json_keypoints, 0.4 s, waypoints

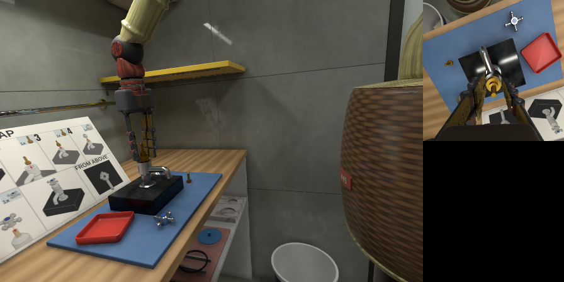R 710 -75 980, 1 0 -100, 41 91 0, 33. Base. Camera 366 473 1131, 23 -95 -21, -97 -22 -9
{"arm": {"points": [708.9, -75.2, 1100.0, 699.1, -99.5, 979.9, 720.9, -50.7, 980.1]}, "base": [0.0, 0.0, 0.000]}

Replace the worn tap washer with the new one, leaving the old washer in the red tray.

{"arm": {"points": [711.2, -75.4, 1099.7, 696.5, -101.3, 979.6, 727.2, -49.4, 979.8]}, "base": [0.5, 0.3, 0.000]}
